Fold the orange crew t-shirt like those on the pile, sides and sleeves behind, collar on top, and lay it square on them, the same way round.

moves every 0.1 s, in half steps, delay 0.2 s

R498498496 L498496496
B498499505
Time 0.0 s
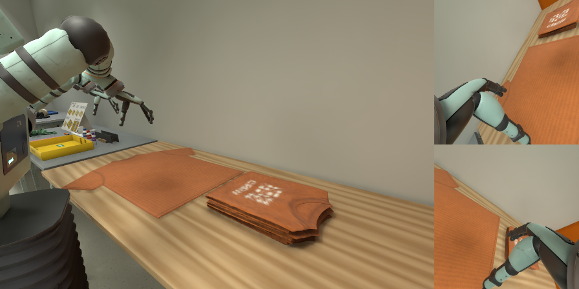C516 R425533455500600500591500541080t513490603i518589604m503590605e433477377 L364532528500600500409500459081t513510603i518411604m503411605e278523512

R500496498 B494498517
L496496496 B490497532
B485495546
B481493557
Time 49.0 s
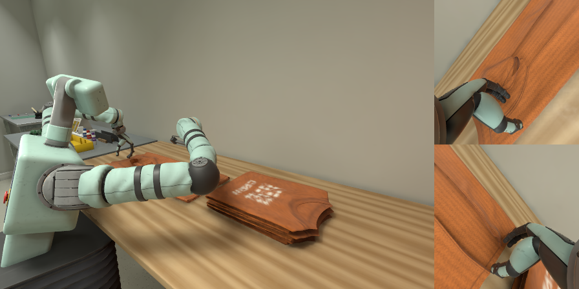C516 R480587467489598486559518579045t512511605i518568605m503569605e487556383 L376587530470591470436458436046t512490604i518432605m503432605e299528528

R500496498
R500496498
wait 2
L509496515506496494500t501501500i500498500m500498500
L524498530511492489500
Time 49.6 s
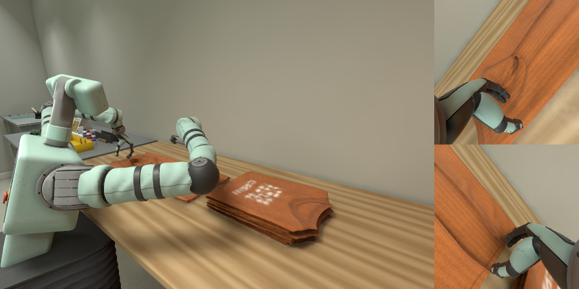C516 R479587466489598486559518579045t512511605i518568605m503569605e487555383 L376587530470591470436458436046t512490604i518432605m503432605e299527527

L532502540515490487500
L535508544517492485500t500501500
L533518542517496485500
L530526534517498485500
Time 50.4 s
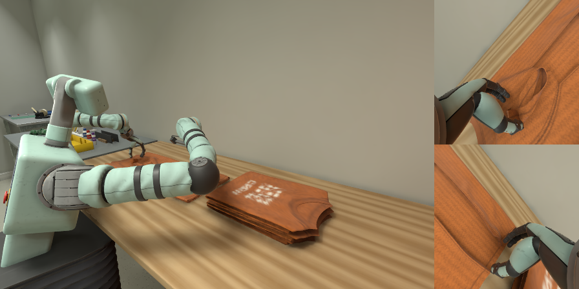C516 R480587467489598486559518579045t512511605i518568605m503569605e487555383 L388594544488598486436482426049t513491604i518430605m503430605e302541536

L498516500t500492500i500505500e504520506
Lt500498500i500502500m500502500e502512504
Lt500491499i500506499m500503499
Lt500502500i500499500m500501500
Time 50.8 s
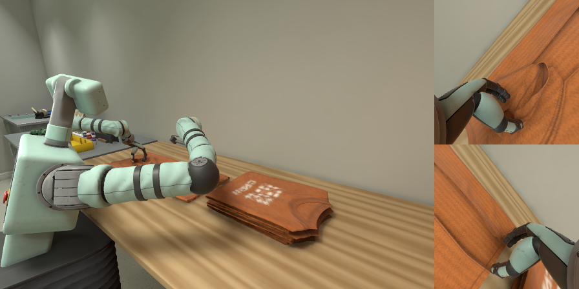C516 R479587467489598486559518579045t512511605i518568605m503569605e487555383 L389600545491599490435486425044t513489605i518432605m503432605e303546537

Li500499500
L498498498t500502500i500500501m500502500
Li500502500m500502500
hold
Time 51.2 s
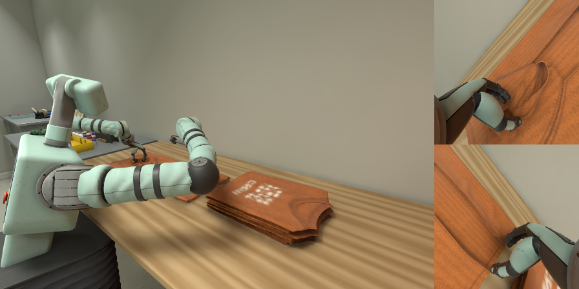C516 R479587466489598486559518579045t512511605i518568605m503569605e487555383 L389600545491599490435486425040t513486604i518434605m503433605e302546537

L496496498t500492499i500505499m500502499
Lt501478495i499513497m500507498
L496498496t503466488i499522494m500512497
Lt503470488i499520494m500512497
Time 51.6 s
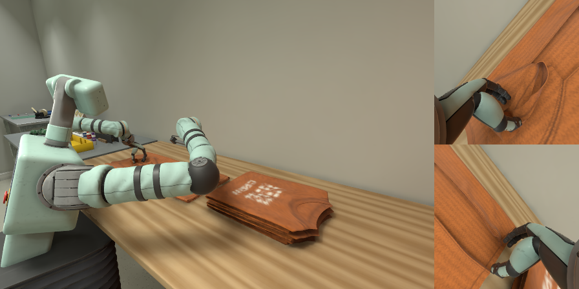C516 R479587466489598486559518579045t512511605i518568605m503569605e487555383 L389601545491599490435486425037t513485604i518437605m504435605e303546537

Lt499516504i500490503m500497502
Lt498522508i501488504m500495503
hold
L496496498t499505502i500500501m500502501
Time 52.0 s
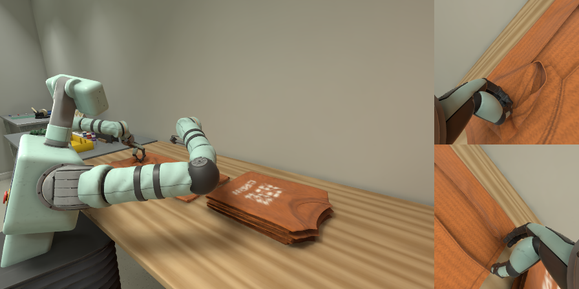C516 R479587466489598486559518579045t512511605i518568605m503569605e487555383 L389601545491599490435486425000t514460598i517451602m503446603e302546537

Lt500494500i500503500m500501500
L496498498t501488498i500506499m500503499
Lt501488497i500506498m500503499
Lt501494498i500504499
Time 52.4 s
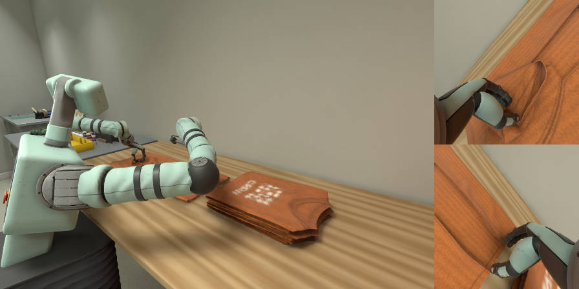C516 R479587466489598486559518579045t512511605i518568605m503569605e487555383 L388601545491599490435486425023t512478605i518443606m503442605e302545537

Lt500497500
Lt501493498i500505499m500503499
L496496496t502485494i499510497m500505498
Lt503475486i499518492m500510496
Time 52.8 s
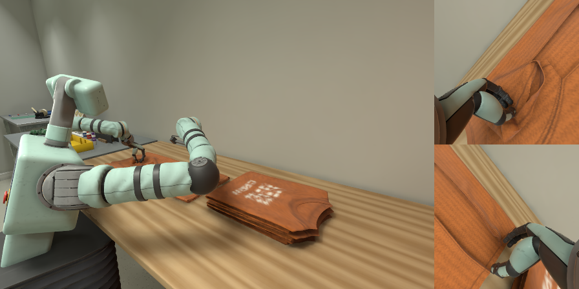C516 R479587466489598486559518579045t512511605i518568605m503569605e487555383 L388601545491599490435486425008t513467602i518448604m504445604e302545537

hold
L496498498t504477486i500518491m500507497
Lt505476484i500521489m501507497
Lt505477485m501506499
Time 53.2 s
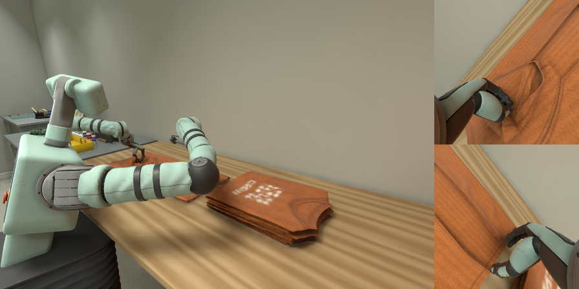C516 R479587466489598486559518579045t512511605i518568605m503569605e487555383 L388601545491599490435486425000t513459599i516452603m503453602e302545537

Li500522489
L496498498t505480486i499520490m500506498
L496498496t505479485m500507497
Lt500510507i500497503m500499504
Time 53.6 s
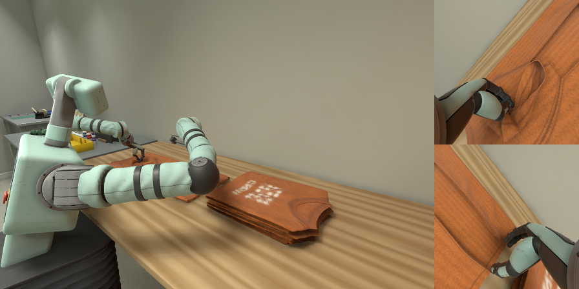C516 R479587466489598486559518579045t512511605i518568605m503569605e487555383 L388601544491599490435486425000t513454598i518456602m504455602e302544536

Lt501509507i500498503
Li500500502m500501503
Lt501503503i499506500m500504501
Li499508498m500505500
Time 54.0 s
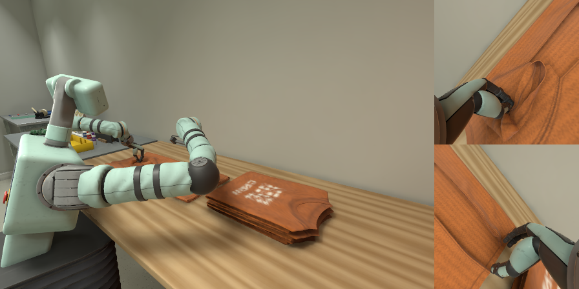C516 R479587466489598486559518579045t512511605i518568605m503569605e487555383 L388601544491599490435486425000t512456602i518453606m504456604e302544536

Li499509498m500505500
Lt502491497i499511496m500504497
Lt504475487i497521490m501509494
Lt507463475i496529483m502514490
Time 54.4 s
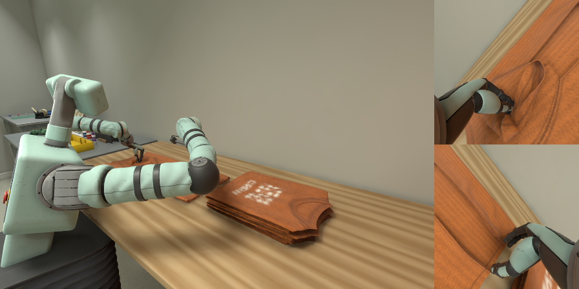C516 R479587466489598486559518579045t512511605i518568605m503569605e487555383 L388601544491599490435486425000t512458604i518454606m503459606e302544536

Lt508464473i496529482
Lt508467475
Lt508474479i497523485m501507496
Lt508476481
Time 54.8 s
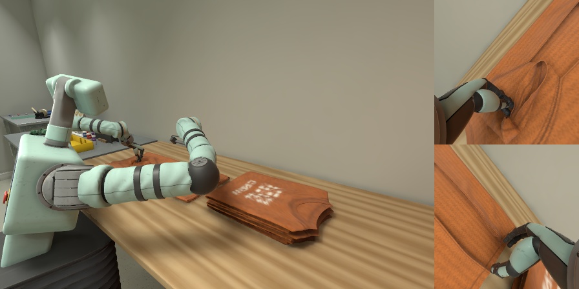C516 R479587466489598486559518579045t512511605i518568605m503569605e487555383 L388601544491599490435486425000t511447599i518462604m504466601e302544536

hold
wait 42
L492500498498500500500
L488502495496500502500
L485500491496500504500
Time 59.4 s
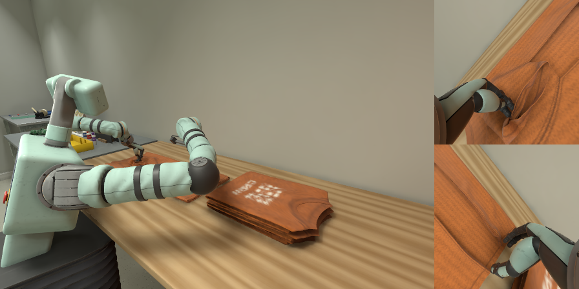C516 R479587466489598486559518579045t512511605i518568605m503569605e487555383 L388601544491599489435486425000t511445598i518463603m504467601e302544536

L483500485494500506500
L481500483492500507500
L479498483491500509500
L479496481491500509500
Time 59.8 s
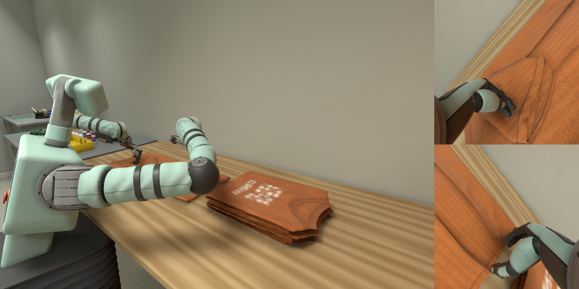C516 R479587466489598486559518579045t512511605i518568605m503569605e487555383 L385602542487598485436480426000t511445598i518463603m504467601e301540535

L479496479489500509500
L479498481489500509500
L479498481490500507500
L479496479490500507500
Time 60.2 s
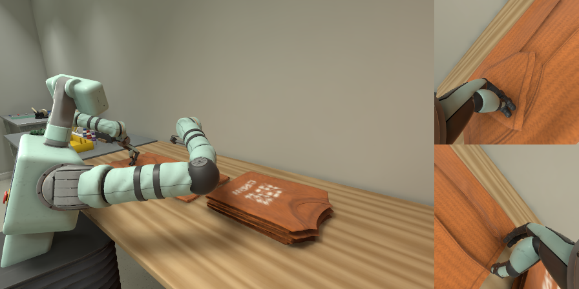C516 R479587466489598486559518579045t512511605i518568605m503569605e487555383 L381603538480596478437470428000t511445598i518463603m504467601e301537533

L479496479492500507500
L481496479494500506500
L483496481494500506500
L485492485496500506500
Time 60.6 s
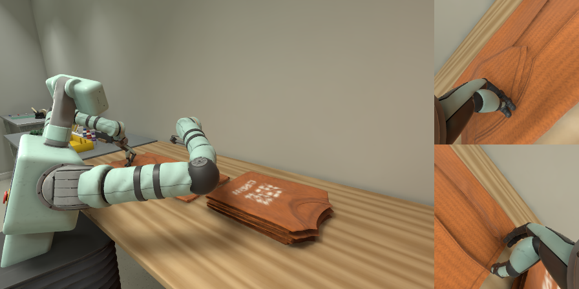C516 R479587466489598486559518579045t512511605i518568605m503569605e487555383 L377603533475593471439462430000t511445598i518463603m504467601e301532531

L487484491496500504500t508477481i497522486
L490468499t506487490i498515491m500501498
L494454506500502500500t503503501i499505498m500496502
L491444515502510498500t502522506i501491501m499486504
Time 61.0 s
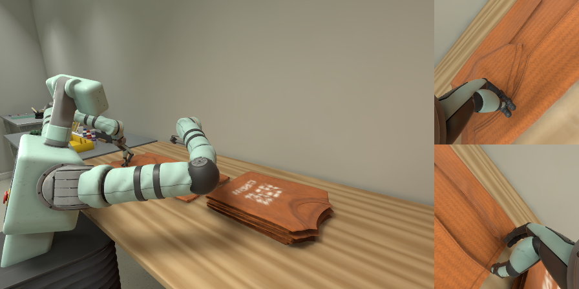C516 R479587467489598486559518579045t512511605i518568605m503569605e487555383 L374600531472591468441458432000t511445598i518462603m504467601e301528529

L488440525502518498500t501520507i500494502m499489505
L484446539504522496500t501525507i500490501m499488504
L479456551506522494500t501520507i500493502m499488505
L475468553506522494500t500525508i501487501m499484505
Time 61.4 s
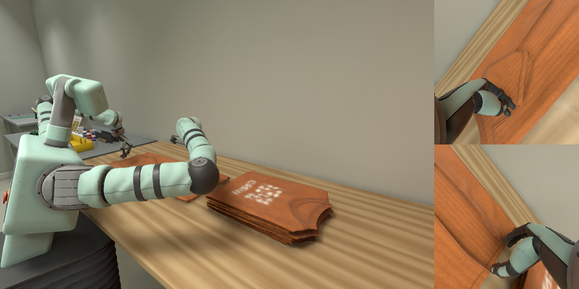C516 R480587466489598486559518579045t512511605i518568605m503569605e487555383 L373589536471592472434460437000t512448598i518460603m504465600e299520522

L473482546504522494500t500531509i502481502m498479506
L482490527504514496500t500532509i503476502m498475506
L492494507t499539509i503472504m497466507
Lt499540508i504470505m498468507
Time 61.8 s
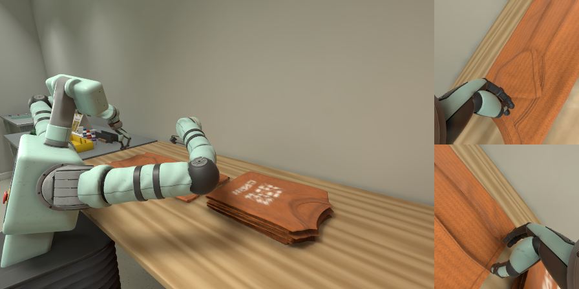C516 R479587466489598486559518579045t512511605i518568605m503569605e487555383 L368583547472594480422466447000t512450598i518460600m504463598e294518517

Lm497472507
Lt499538507m499479505
Lt499516500i499492501m501494501
L500498498t500507499i498498500
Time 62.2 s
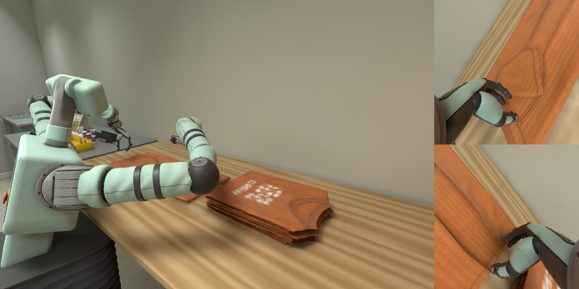C516 R480587466489598486559518579045t512511605i518568605m503569605e487555383 L367583547472594481422466447037t511482606i522433605m501433604e294518517

L502498498i498500500
Lt501501500i498501500m501500500
hold
Lt501500500
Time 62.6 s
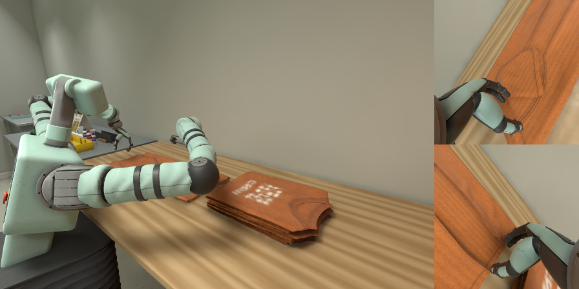C516 R479587466489598486559518579045t512511605i518568605m503569605e487555383 L368583547472594481422466447050t511492605i520429605m502430605e294519517

hold
B499503500
Lt501499499i499501500 B496513499
B492526498
Lt501500500 B489538496
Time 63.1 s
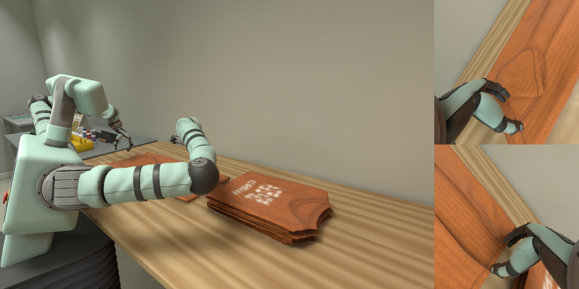C516 R479587467489598486559518579045t512511605i518568605m503569605e486555383 L367583548471594481422466447050t512492605i519430605m503430605e294519517

B486547496
B484554496
B483557495
B483555495
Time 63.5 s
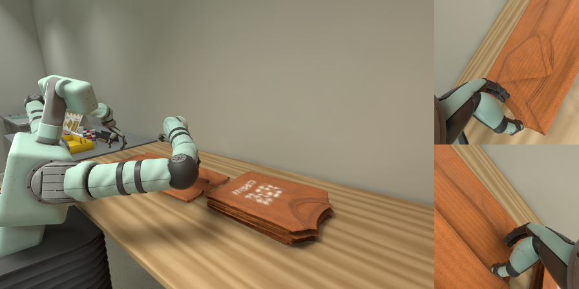C516 R464587476489598486560518578045t512511605i518568605m503569605e473555391 L353583558471594482422466448049t512491604i518430605m503430605e281518527

B485550496
L500496494500500500500 B487542496
B490532497
B494519499
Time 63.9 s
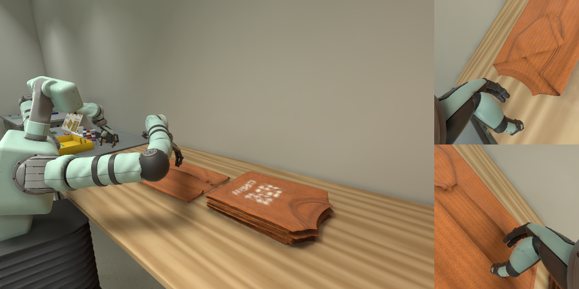C516 R444586489489598486561518577045t512511605i518568605m503569605e452555404 L334584573471594482421466449049t513492605i518430605m503430605e262519542

L504494494
hold
hold
hold
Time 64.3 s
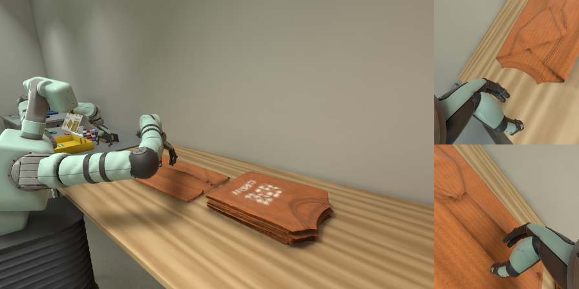C516 R439587492489598486561518577045t512511605i518568605m503569605e444556408 L329584576471594482421466450049t513492605i518430605m503430605e255519548

hold
hold
hold
hold
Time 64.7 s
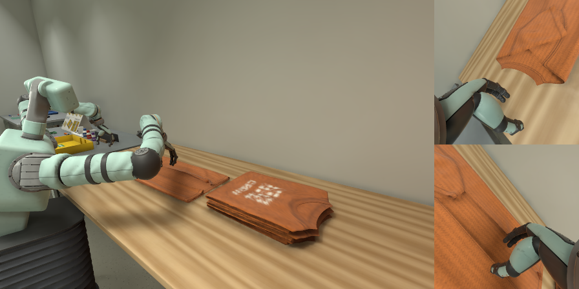C516 R439587492489598486561518577045t512511605i518568605m503569605e444555408 L329583576471594482421466450049t513492605i518430605m503430605e255519548

R479498509502492500500t501498500i500501500m500501500 L510496501502508498500
R458496523502484498500 L520496503502514496500
R448496531502482498500 L526498506502518494500
R446496533502480498500i500501500 L528498508502520494500
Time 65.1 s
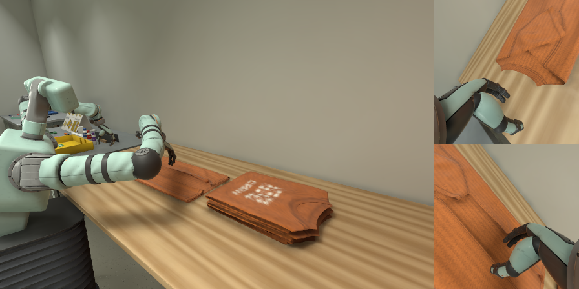C516 R436587494490599486558517580046t513510605i518569605m503569605e444556409 L331583577471594484418467453049t513492605i518430605m503430605e255519549

R444498533502478498500 L530496508504520492500
R442498532502478500500 L530498506504520492500
R438498534504476500500 L532498506502522492500
R435498538504476500500 L534498508502524492500
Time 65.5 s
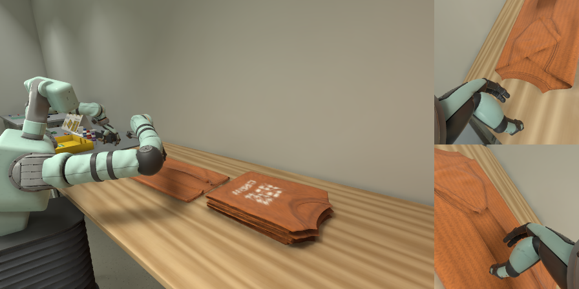C516 R424587502494599486545515588048t513509605i518570605m503570605e443556418 L338583579474596490411472465049t513492605i518430605m503430605e258525555

R435498538504476500500 L533498510502524492500
R433498538504474500500e485520555 L534498508502524492500
R433498540504474500500e480522559 L536498506503524490500
R433500540504474500500e476520557 L536500508501524490500
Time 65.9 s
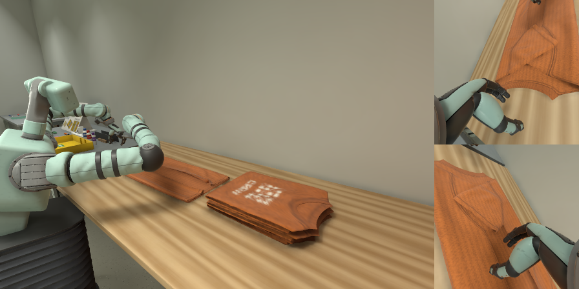C516 R410587510497599487528513595048t513509605i518570605m503570605e441558429 L346584582478597496404477482049t513492605i518430605m503430605e261533562

R431500538504474500500e474518557 L536500508501524492500
R429500540504472500500 L536502508501524490500
R431502540504472500500 L538504508501524490500
R433502540506474500500 L535502510501524492500
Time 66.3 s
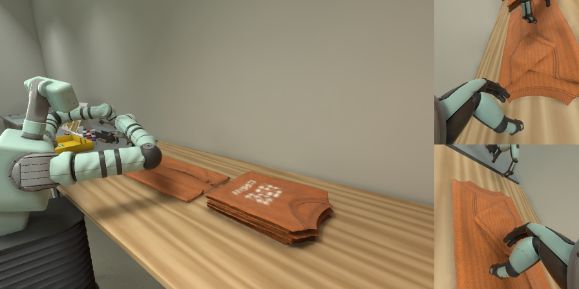C516 R395588520499599489508511599048t513509605i518570605m503570605e436561442 L354585584484599500401484500049t513492605i518430605m503430605e267543568

R433502538506474500500 L535502510501524492500
R434502536504474500500 L536504508501524490500
R436504536504476502500 L534504508499524492500
R438506536504476502500 L532506508499522492500
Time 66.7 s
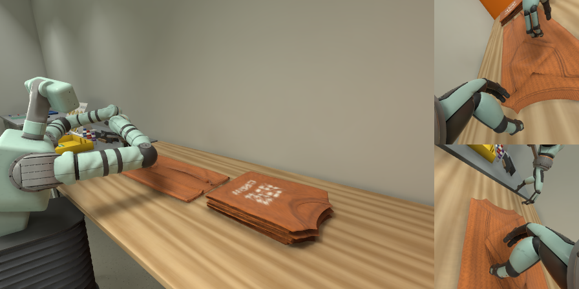C516 R380589530501600491487509599048t513509605i518570605m503570605e429564454 L363586587490600501402490519049t513492605i518430605m503430605e275552573

R440506534504478500500e455526541 L534508508499522492500
R442506532506478500500e454524537 L532508506499520492500
R446506531504478502500e456520531 L530508506498520494500
R448508529504480502500e458516529 L526510506500518494500
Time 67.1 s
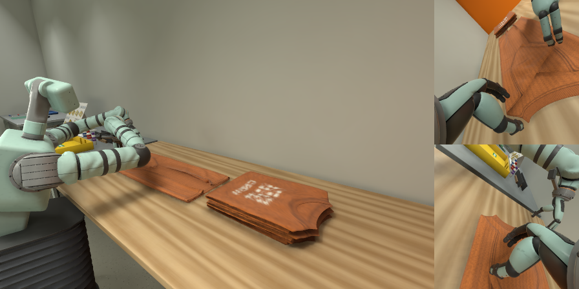C516 R366591538502600493469507595048t513509605i518570605m503570605e419567464 L371588590497600500407497536049t513492605i518430605m503430605e284560576

R452510527504482502500e460516526 L526512506498516494500
R456510523504484500500 L524514506498516494500
R461512522504486500500 L522514505500514496500
R465514518502486502500 L518514503498512496500
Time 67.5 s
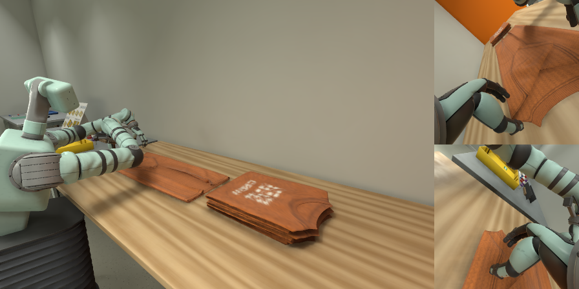C516 R355593545502600495455505589048t513509605i518570605m503570605e409570471 L377592592501600499413501548049t513492605i518430605m503430605e292565577

R471514514502488502500 L516516501498510496500
R475514512502490500500 L512520501500508498500
R481516509502494500500 L508520501500506498500
R490516503502496500500e494506502 L506520500500504498500
